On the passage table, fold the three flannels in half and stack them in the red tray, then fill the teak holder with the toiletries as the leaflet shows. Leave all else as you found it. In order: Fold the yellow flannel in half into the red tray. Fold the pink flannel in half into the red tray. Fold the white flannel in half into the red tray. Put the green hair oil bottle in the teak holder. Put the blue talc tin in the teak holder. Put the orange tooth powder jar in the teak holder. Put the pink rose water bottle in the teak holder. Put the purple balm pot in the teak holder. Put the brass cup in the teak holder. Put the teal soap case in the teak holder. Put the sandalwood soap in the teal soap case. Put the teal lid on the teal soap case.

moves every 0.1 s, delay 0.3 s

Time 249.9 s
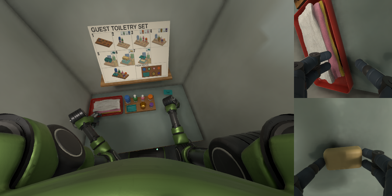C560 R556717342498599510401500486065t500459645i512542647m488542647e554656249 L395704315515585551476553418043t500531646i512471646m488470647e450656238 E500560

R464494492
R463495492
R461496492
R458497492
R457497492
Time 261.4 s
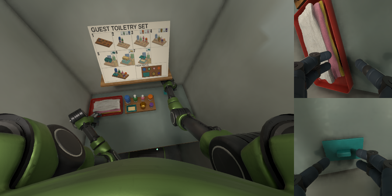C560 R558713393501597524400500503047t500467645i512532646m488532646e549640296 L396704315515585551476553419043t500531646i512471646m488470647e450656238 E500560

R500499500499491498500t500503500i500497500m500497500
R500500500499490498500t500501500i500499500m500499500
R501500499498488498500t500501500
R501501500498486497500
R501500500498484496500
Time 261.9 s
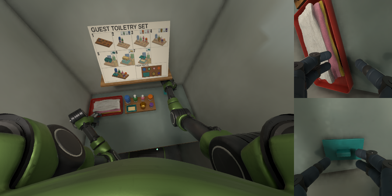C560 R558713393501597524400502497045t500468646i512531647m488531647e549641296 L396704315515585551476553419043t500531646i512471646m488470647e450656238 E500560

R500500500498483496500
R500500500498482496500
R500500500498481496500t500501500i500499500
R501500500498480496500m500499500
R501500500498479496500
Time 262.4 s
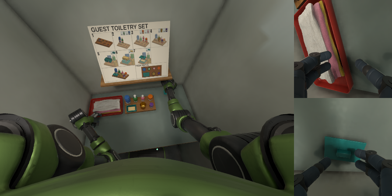C560 R558714394501598520403506476043t500469646i512530647m488530647e549642294 L396704315515585551476553418043t500531646i512471646m488470647e450656238 E500560

R501500501497478495500t500501500i500499500m500498500
R500501501497478495500m500499500
R500501501497478495500t500505499i500496499m500497499
R500501500498478496500t500501500i500499500m500499500
R500500500498478496500i500499500
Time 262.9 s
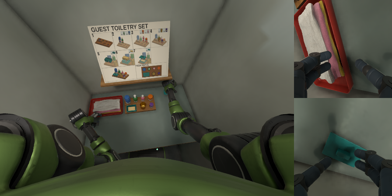C560 R558714394501599517416510447041t500470646i512529647m488529647e550643291 L396704315515585551476553419043t500531646i512471646m488470647e450656238 E500560

R500500500498478496500t500501500
R500500501498479495500t500501500m500499500
R500500501498480495500m500499500
R500500501498481496500i500499500
R501500500497482496500
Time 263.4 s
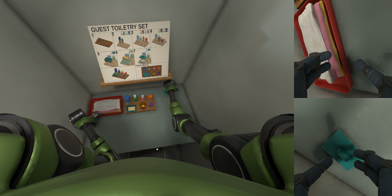C560 R558715395503599513438512422038t500472646i512527647m488527647e551645289 L396704315515585551476553419043t500531646i512471646m488470647e450656238 E500560

R501500500498483497500i500499500m500499500
R500500500498484497500
R500500500498486497500t500504499i500497499m500497499
R500500500498487497500t500501500i500498500m500498500
R500500500499489498500t500503500i500498500m500498500
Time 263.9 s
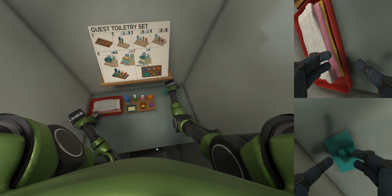C560 R558715395506599510464512408036t500473645i512526647m488526647e552645288 L396704315515585551476553418043t500531646i512471646m488470647e450656238 E500560

R500500499499491498500t500500501
R500500499500494499500
R500499499500496499500t500499500
hold
hold
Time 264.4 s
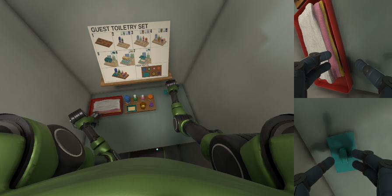C560 R558715396508599509481511402031t500476645i512524646m488524646e553645288 L396704315515585551476553419043t500531646i512471646m488470647e450656238 E500560

hold
R501501499t500501500
R501503499
R500506499t500504499i500498500m500498500
R500508499t500502500
R499509499t500503500
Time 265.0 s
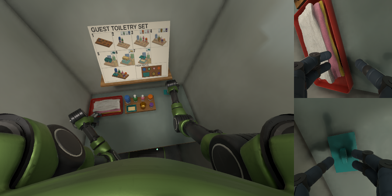C560 R558715396509599510486511402031t500475645i512524646m488524646e553645288 L396704315515585551476553419043t500531646i512471646m488470647e450656238 E500560

R500509499t500500501i500499500m500498500
R500508499t500502500i500498500
R500506499t500499500i500499500
hold
Rt500499500
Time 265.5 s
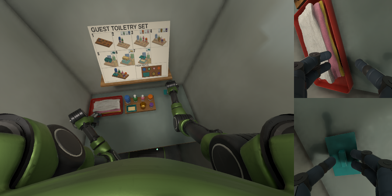C560 R558719396509599510486511402026t500478645i512522646m488522646e553645289 L396704315515585551476553419043t500531646i512471646m488470647e450656238 E500560

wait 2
Rt500505500i500496500m500496500
hold
Rt500505500i500496500m500496500
Rt500505500i500496500m500496500
Rt500505500i500496500m500496500
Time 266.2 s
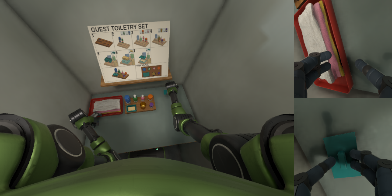C560 R557721396509599510486511402024t500479645i512520646m488520646e553645289 L396704315515585551476553419043t500531646i512471646m488470647e450656238 E500560

Rt500505500i500496500m500496500
Rt500505500i500496500m500496500
Rt500499500i500496500m500501500
Rt500499499i500496500
Rt500504498i500499499m500497499
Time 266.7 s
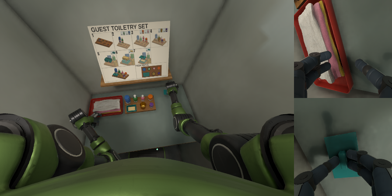C560 R557721396509599510486511402011t500486646i512514646m488515646e553645289 L396704315515585551476553419043t500531646i512471646m488470647e450656238 E500560

Rt500510497i500497499m500494499
Rt500513495i500495497m500491497
Rt500512495i500493497m500491497
hold
Rt500510496
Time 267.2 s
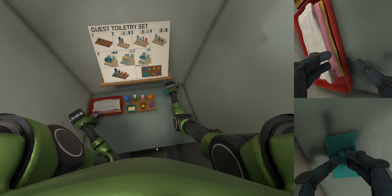C560 R557721396509599510486511402008t500488645i512512646m488514647e553645289 L396704315515585551476553418043t500531646i512471646m488470647e450656238 E500560

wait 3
R501498500
R501497500
R501495500500500500500
R500494499
R500494499
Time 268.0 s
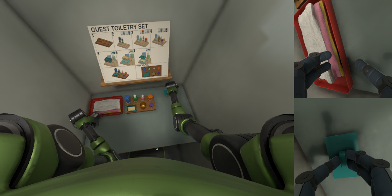C560 R558720396509599509486511402007t500488645i512512646m488514647e553645289 L396704315515585551476553419043t500531646i512471646m488470647e450656238 E500560

R500495499
R500496499
hold
hold
hold
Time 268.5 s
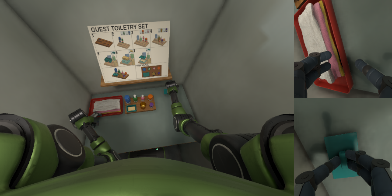C560 R558718396509599509486511402007t500488645i512512646m488514647e553645289 L396704315515585551476553419043t500531646i512471646m488470647e450656238 E500560

R500498496
R499496491499500500500
R498495483499499501500
R497493476498499501500i500492497m500490496
R496492468498498501500
R495490464497498500500
R493490460497498501500
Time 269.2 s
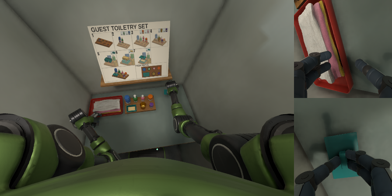C560 R557717393509599509486510401007t500488645i512512646m488514647e553646286 L396704315515585551476553418043t500531646i512471646m488470647e450656238 E500560

R492490458497498501500
R491491458497498501500
R490492459498497500500
R488494462
R486495463499498500500
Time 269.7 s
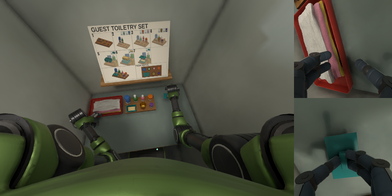C560 R555714378507600505489506401007t500488645i512512646m488514646e553652272 L396704315515585551476553419043t500531646i512471646m488470647e450656238 E500560

R483496462499498500500
R479497460
R476497459500497500500t500509497
R473497459
R469497461500497501500
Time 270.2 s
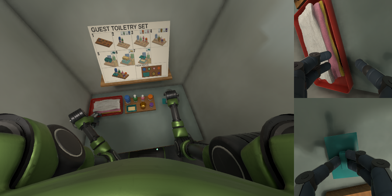C560 R549711362507600504492504400007t500488645i512512646m488514646e553655256 L396704315515585551476553419043t500531646i512471646m488470647e450656238 E500560

R467498464
R465498469499497500500
R465498474
R463498481500498500500
R462499486500498501500
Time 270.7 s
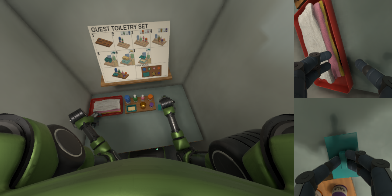C560 R537710345507600504496505400007t500488645i512512646m488514646e555656242 L396704315515585551476553419043t500531646i512471646m488470647e450656239 E500560

R459498489500498501500
R457498490500498501500
R456498490500498500500
R455498491
R455498491500498500500
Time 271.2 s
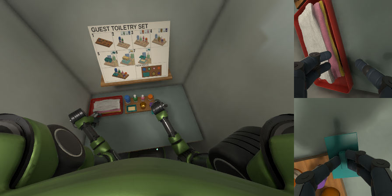C560 R520710337507600504499504400007t500488645i512512646m488514646e557656241 L396705315515585551476553418043t500531646i512471646m488470647e450656239 E500560

R455498492500498501500
R456498491
R457498492499498501500
R457498494500498500500
R456498496500498500500
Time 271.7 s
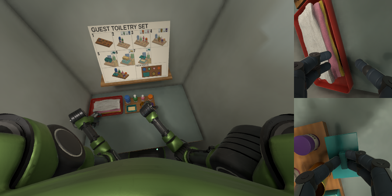C560 R501709333507600505502505400007t500488645i512512646m488514646e553656247 L396705315515585551476553418043t500531646i512471646m488470647e450656239 E500560

R455497499500498500500
R456497502500497501500
R459497505
R464497507500498501500
R473498510
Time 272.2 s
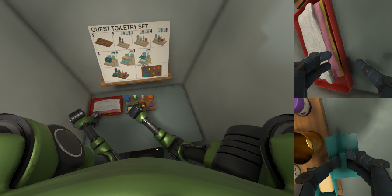C560 R481708331507600505505504400007t500488645i512512646m488514646e544655254 L396705315515585551476553418043t500531646i512471646m488470647e450656239 E500560

R481499513
R488500517
R491500520
R492500522
R493500522
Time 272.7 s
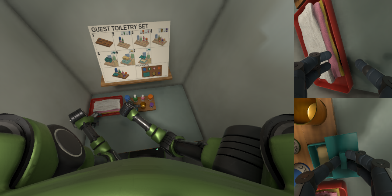C560 R467708335507600505507504400007t500488645i512512646m488514646e533652262 L396705315515585551476553418043t500531646i512471646m488470647e451656239 E500560

R495500518
R497500513
hold
hold
R501499500
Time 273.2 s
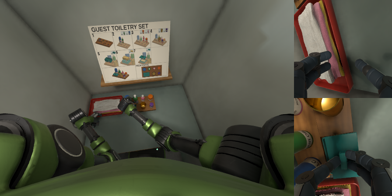C560 R463708343506600505507504400007t500488645i512512646m488514646e527648268 L396705315515585551476553418043t500531646i512471646m488470647e451656238 E500560

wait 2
R501500499501500500500
R501501498
R501502498502500499500
R501502498503500499500t500508497i500491496m500489495
R500503498
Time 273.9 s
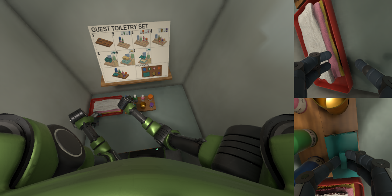C560 R462708346506600505507504400007t500488645i512512646m488514646e526648270 L396705315515585551476553419043t500531646i512471646m488470647e451656238 E500560

R500503498502500500500
R501504499
R501504499
R501503499
R501502499
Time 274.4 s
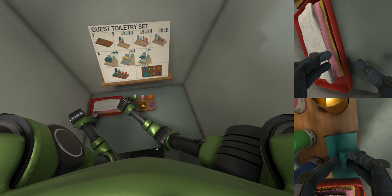C560 R462710346507599508507507401007t500488645i512512646m488513646e526648269 L396705315515585551476553419043t500531646i512471646m488470647e451656238 E500560

R501502499
hold
Ri500493498m500491497
hold
hold
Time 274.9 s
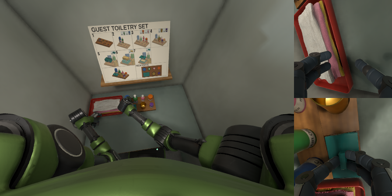C560 R462711346507599509507508401007t500487646i512511645m488512645e526648269 L396705315515585551476553419043t500531646i512471646m488470647e450656239 E500560

hold
R501500499
R501499499
hold
R501499500499499500500
R501499501
R501499501499499500500
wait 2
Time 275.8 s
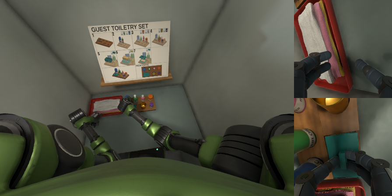C560 R462711346507599508508508401007t500487646i512511646m488513646e526648269 L396705315515585551476553419043t500531646i512471646m488470647e450656238 E500560

hold
R500499500500499500500
hold
R500499500500499501500
R501499500501499501500
R501500500502499501500
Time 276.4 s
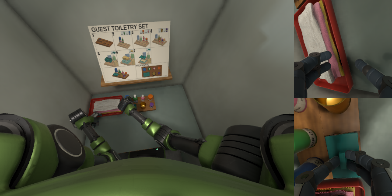C560 R462711346507599507509506401007t500487646i512511646m488513646e525648269 L396705315515585551476553419043t500531646i512471646m488470647e451656238 E500560

R501501499503499501500
R501501498503500501500
R501502498503500501500
hold
R501502499502500500500
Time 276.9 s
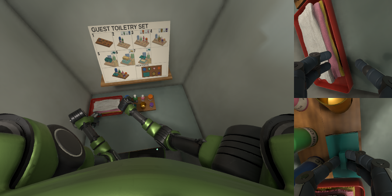C560 R462711347506599509510508401007t500487646i512512646m488513646e526648269 L396705315515585551476553419043t500531646i512471646m488470647e450656239 E500560

hold
hold
hold
hold
R501500499
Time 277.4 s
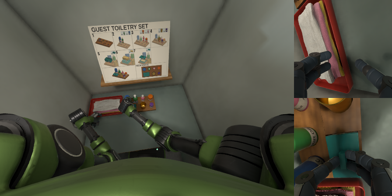C560 R462711347506599512510511401007t500487646i512511646m488512646e527649268 L396705316515585551476553419043t500531646i512471646m488470647e450656239 E500560

R501499499
R501498499
hold
R501498500
hold
R501498501500501501500
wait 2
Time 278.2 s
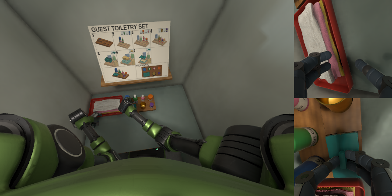C560 R462711346506599512510511401007t500487646i512511646m488512646e527649267 L396705315515585551476553418043t500531646i512471646m488470647e451656238 E500560

hold
R501499500t500511496
R501500500501501500500
hold
R501501499
R501501500
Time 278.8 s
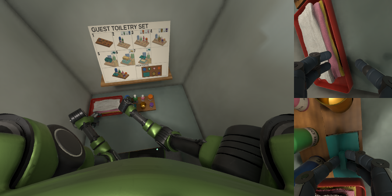C560 R462711347505599511509511401007t500487646i512511646m488513646e527649268 L396705315515585551476553419043t500531646i512471646m488470647e451656238 E500560

R501502500
hold
hold
hold
R501500500
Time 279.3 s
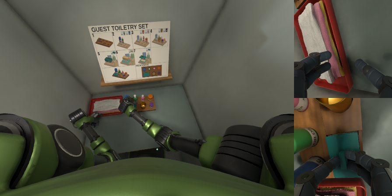C560 R462711347506599512508511401007t500488646i512511646m488513646e527649268 L396705315515585551476553419043t500531646i512471646m488470647e450656239 E500560

R501499500
R501498500
hold
R501498499
R501498499500501500500
R501498499500502500500
hold
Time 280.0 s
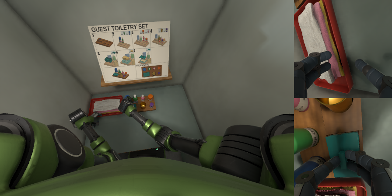C560 R462711347506599512508511401007t500488646i512511646m488513646e527649268 L396705315515585551476553418043t500531646i512471646m488470647e450656239 E500560

R501499499
R501499499501501501500
hold
hold
hold
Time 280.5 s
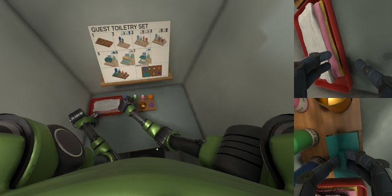C560 R462710347506599512507511401007t500487646i512511646m488513646e526648268 L396705315515585551476553419043t500531646i512471646m488470647e451656238 E500560

R501498499500500500500
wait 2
R501497500
R501497499502501500500
R501497499503501500500
R501498498504501501500
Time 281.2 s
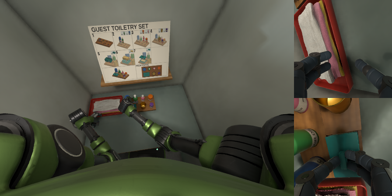C560 R462710347505599512506511401007t500487646i512511646m488513646e527649268 L396705315515585551476553418043t500531646i512471646m488470647e451656238 E500560

R501498498504501501500
hold
hold
hold
R501500499
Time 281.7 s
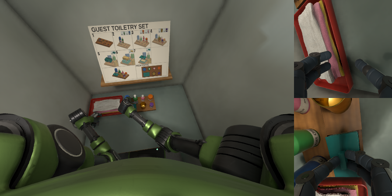C560 R462710347505599515505514401008t500487646i512511646m488513646e528649267 L396705315515585551476553419043t500531646i512471646m488470647e451656238 E500560

R501501499
R501502499
R501503499500499500500
R501503499
R501502499
R501502499
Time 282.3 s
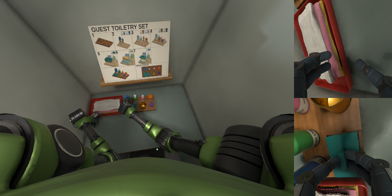C560 R462710346505599516505516401007t500487646i512511646m488513646e528649266 L396705315515585551476553419043t500531646i512471646m488470647e450656239 E500560

R501502499
R501503499
hold
R501503499
hold
